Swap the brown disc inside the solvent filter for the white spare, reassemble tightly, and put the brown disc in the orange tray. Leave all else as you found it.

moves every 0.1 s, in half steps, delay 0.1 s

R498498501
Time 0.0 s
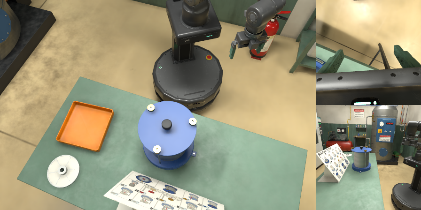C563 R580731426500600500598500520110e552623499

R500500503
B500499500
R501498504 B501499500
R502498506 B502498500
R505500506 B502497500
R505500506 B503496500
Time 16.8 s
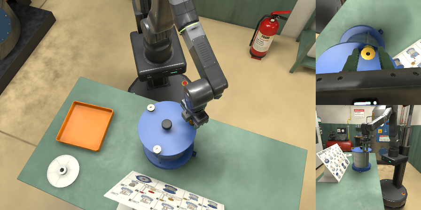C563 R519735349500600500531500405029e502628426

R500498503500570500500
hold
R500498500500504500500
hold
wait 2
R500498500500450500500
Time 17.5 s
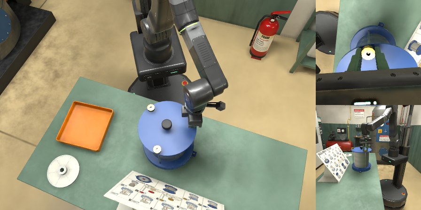C563 R519735349500600500500500400027e502628426

R500498500500400500500
R500498500500382500500
R498498501500380500500
R498498501500380500500
R500498503500380500500
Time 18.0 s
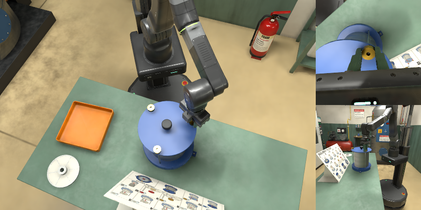C563 R519735349500600500580500439027e502628426

R500498503500382500500
R500498503500382500500
R498498501502382499500
R498498501502382499500
R498498501500382500500
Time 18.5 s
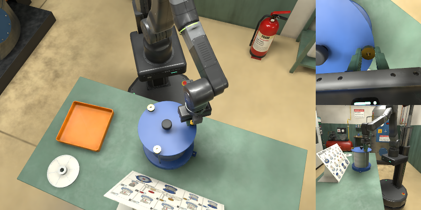C563 R519735349500600500590500545027e502628426

R498498501499380498500
R498498501500380500500
R498498501500382500500
R498498501500382500500
R498498501500382500500
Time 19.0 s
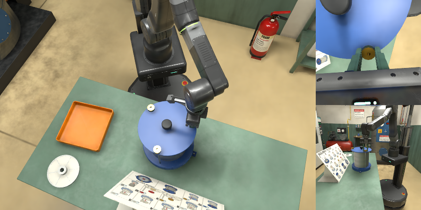C563 R519735349500600500499500600027e502628426

R498498501500382500500
R498498501502382499500
R498498501502382499500
R498498501500382500500
R498498501500382500500
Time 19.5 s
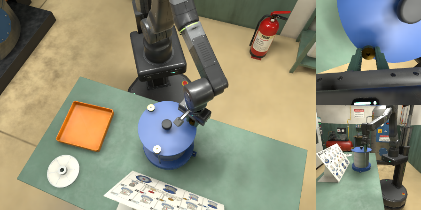C563 R519735349500600500410500544027e502627426

R498498501500390500514
R498498501500430500500
R498498501500474500500
hold
hold
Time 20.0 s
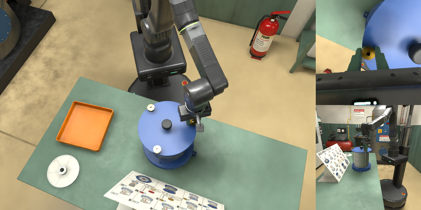C563 R519735349500600500402500481039e502627426

hold
R498500501500508500500
R498500501500550500500
R500498503500594500500
R500498503500614500500
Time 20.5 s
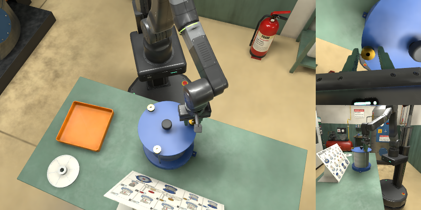C563 R519735349500600500400500506041e502628426

R500498503500618500500
R500498503500618500500
R500498503500618500500
R498500501500618500500
R498500501498618501500
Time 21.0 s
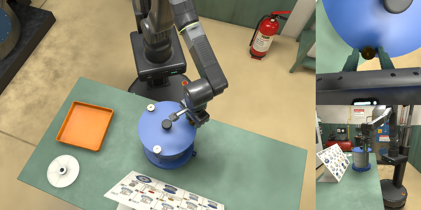C563 R519735349500600500461500592041e502628426

R498498501500618500500
R501498502500618500500
R500498503500620500500
R500498503500618500500
R498498501500618500500
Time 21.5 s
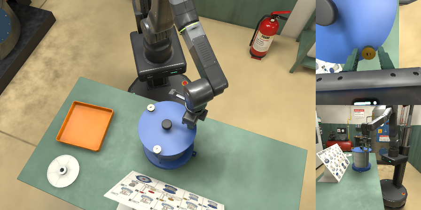C563 R519735349500600500566500576041e502627426

R498500501500618500500
R500500503500618500500
R500498503500618500500
R498498501500618500500
R498498501500618500500
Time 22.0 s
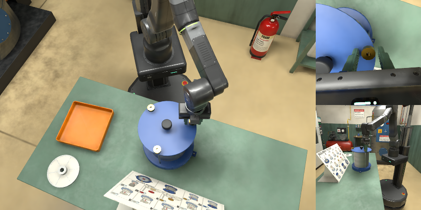C563 R519735349500600500597500475041e502628426

R500498503500618500500
R500498503500618500475
R498500501500618500500
R498500501498610501500
R500498503498570501500
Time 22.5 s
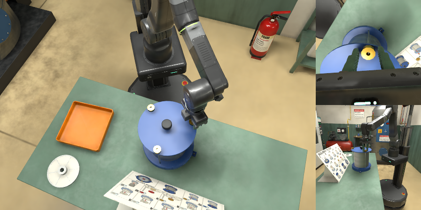C563 R519735349500600500521500402041e502628426

hold
R500498500499504498500
hold
hold
hold
R500498500500450500500
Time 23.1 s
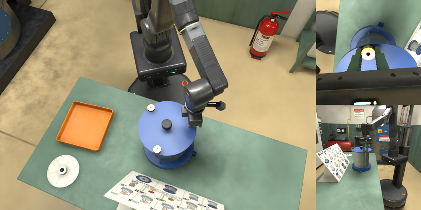C563 R519735349500600500500500400027e502628426

R500498500500400500500
R500498500500382500500
R498498501500380500500
R500498503500380500500
R500498503502382499500
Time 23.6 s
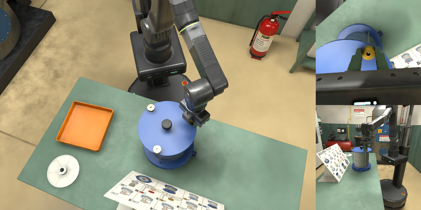C563 R519735349500600500580500440027e502627426

R500498503502382499500
R500498503500382500500
R498498501500382500500
R498498501502382499500
R498498501500380500500
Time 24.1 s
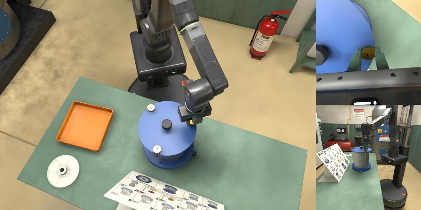C563 R519735349500600500590500544027e502628426

R498498501500380500500
R498498501500382500500
R498498501500382500500
R498498501500382500500
R498498501500382500500
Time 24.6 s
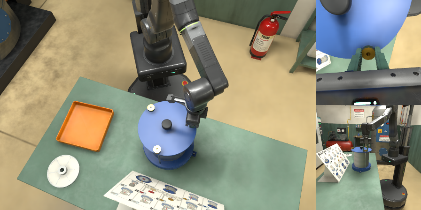C563 R519735349500600500499500600027e502627426

R498498501500382500500
R498498501500382500500
R498498501500382500500
R498498501500382500500
R498498501500382500500
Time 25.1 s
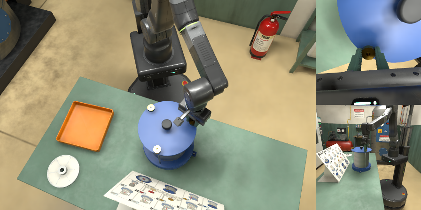C563 R519735349500600500410500544027e502627426

R498498501500390500515
R498498501500430500514
R498498501500474500500
hold
R498498501500508500500
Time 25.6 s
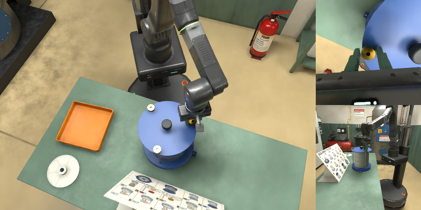C563 R519735349500600500402500481041e502627426

R498498501500550500500
R500498503500594500500
R500500503500614500500
R500500503500618500500
R500498503500618500500
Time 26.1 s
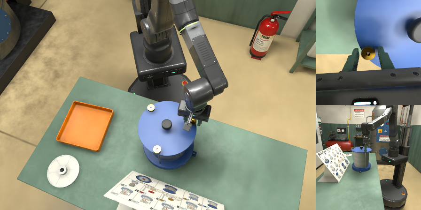C563 R519735349500600500412500548041e502627426

R500498503500618500500
R498498501500618500500
R498500501500620500500
R498498501500620500500
R500498503500618500500
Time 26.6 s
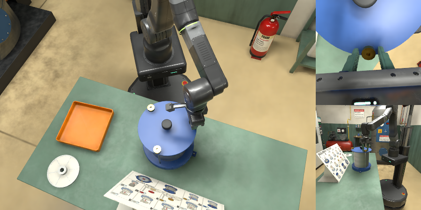C563 R519735349500600500505500600041e502627426

R501498502500618500500
R500500503500618500500
R498500501500618500500
R498498501500618500500
R498498501500618500500
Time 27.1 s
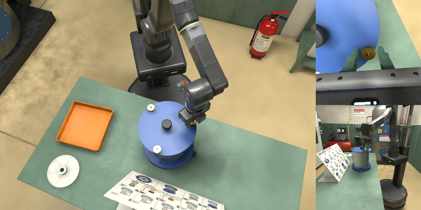C563 R519735349500600500592500540041e502627426

R500498503500618500500
R500498503500618500500
R500498503500618500500
R498498501500618500500
R498500501499618498500
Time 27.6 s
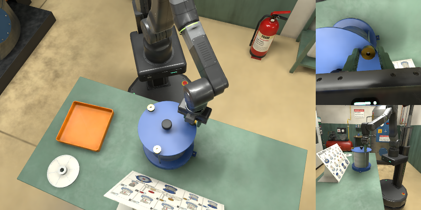C563 R519735349500600500576500436041e502628426

R500500503499618498500
R500498503500618500475
R498498501500618500500
R498498501500610500500
R500498503500568500500
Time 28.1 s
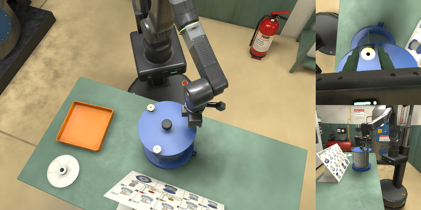C563 R519735349500600500477500403031e502627426

R500498500498524501500
R500498500498504501500
hold
hold
hold
R500498500500450500500
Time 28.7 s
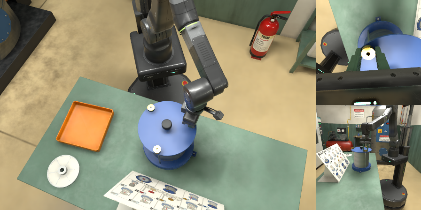C563 R519735349500600500457500410029e502627426

R500498500500400500500
R500498500500382500500
R500498500500380500500
R500498500500380500500
R501498502500380500500
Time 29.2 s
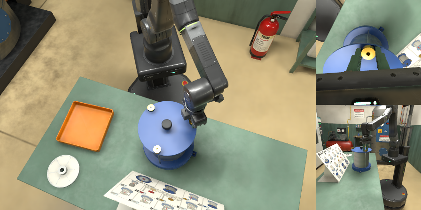C563 R519735349500600500555500416029e502627426

R500498503500380500500
R500498503500380500500
R500498503500380500500
R500498503500382500500
R500498503500382500500
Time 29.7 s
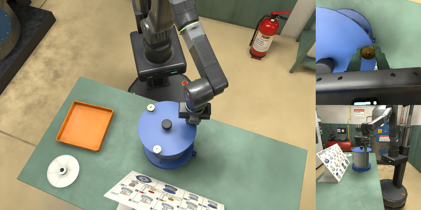C563 R519735349500600500599500513029e502627426

R500498503500382500500
R498498501500382500500
R498498501500382500500
R498498501500382500500
R498498501500382500500
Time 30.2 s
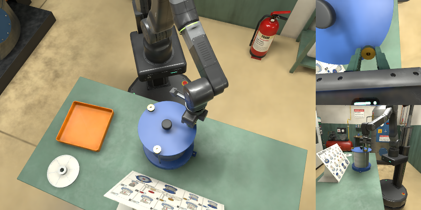C563 R519735349500600500532500595029e502627426

R498498501500382500500
R498498501500382500500
R498498501500382500500
R498498501500380500500
R498498501500380500500
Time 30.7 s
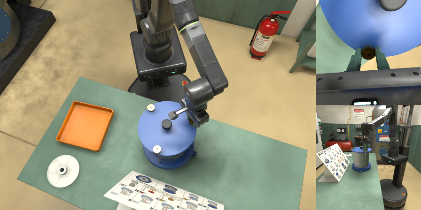C563 R519735349500600500429500571029e502627426

R498498501500382500500
R498498501500382500500
R498498501500390500514
R498498501500432500512
R500498500500476500500
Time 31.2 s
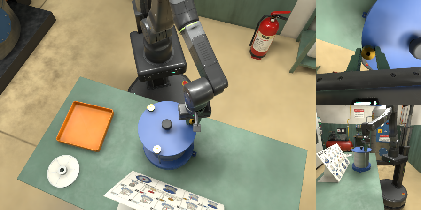C563 R519735349500600500401500483029e502627426

hold
R498498501
hold
R500498503500508500500
R500500503500548500500
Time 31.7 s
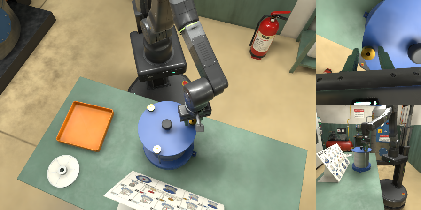C563 R519735349500600500401500484041e502627426

R498500501500594500500
R498498501500614500500
R500498503500618500500
R500498503500618500500
R500498503501618502500
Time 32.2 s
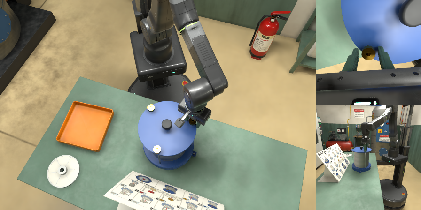C563 R519735349500600500433500574041e502627426

R498498501501618502500
R498500501498618501500
R498500501498618501500
R500498503500618500500
R500498503500618500500
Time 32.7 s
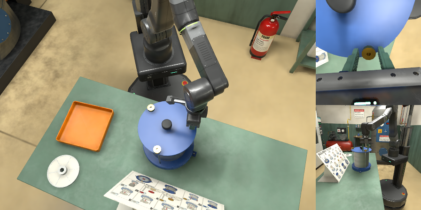C563 R519735349500600500537500593041e502627426

R500498503500618500500
R500498503500618500500
R498498501500618500500
R498500501500618500500
R498500501500618500500
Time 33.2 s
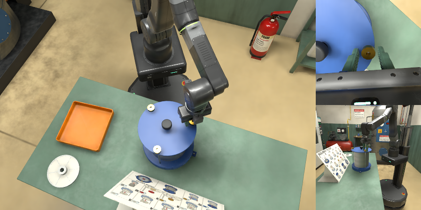C563 R519735349500600500600500508041e502627426

R500498503500618500500
R500498503500618500500
R500498503498618501500
R498500501498620501500
R498498501500620500500
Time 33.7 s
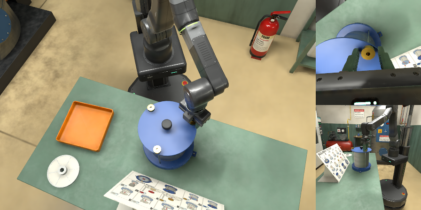C563 R519735349500600500551500414041e502627426

R498498501499618498475
R500498503500618500500
R500498503500610500500
R498500501498568501500
R500500503498524501500
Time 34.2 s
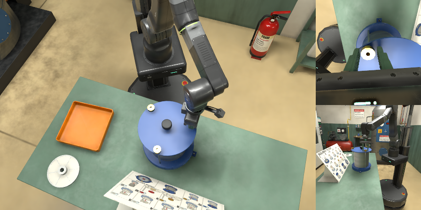C563 R519735349500600500459500409029e502627426

R498500501
hold
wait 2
R498498501500450500500
R498498501500402500500
R498498501500384500500
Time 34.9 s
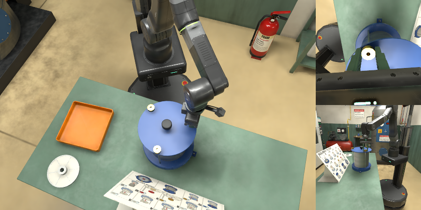C563 R519735349500600500492500400028e502627426

R498498501500382500500
R498498501500382500500
R498498501500382500500
R498498501502382499500
R498496501502382499500
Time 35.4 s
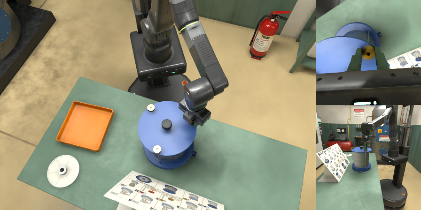C563 R519734349500600500586500449027e502627426

R498496501500380500500
R498496501500380500500
R498496501500382500500
R498496501500382500500
R498496501500382500500
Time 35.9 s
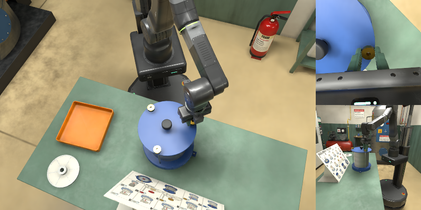C563 R519734349500600500584500554027e502627426

R498496501500382500500
R498496501500382500500
R498494501500382500500
R498494501500382500500
R498494501500382500500
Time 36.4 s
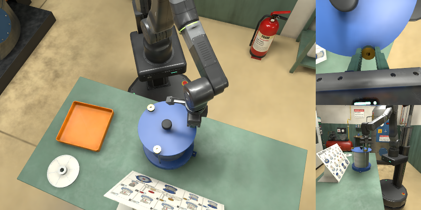C563 R519734349500600500489500599027e502627426

R498494501500382500500
R498494501500380500500
R498494501500380500500
R498494501500382500500
R498494501500382500500
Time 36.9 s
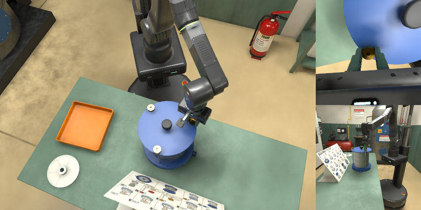C563 R519734349500600500406500533027e502627426

R498492501500390500500
R498492501500432500500
R498492501500476500500
hold
hold
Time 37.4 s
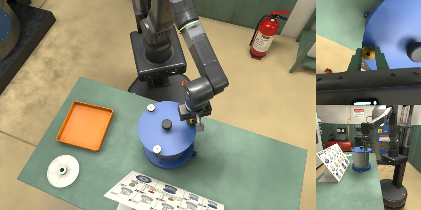C563 R519733349500600500402500481027e502627427

hold
hold
R500500503
R500502503
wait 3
R500500503500500500514
R500502503500506500500
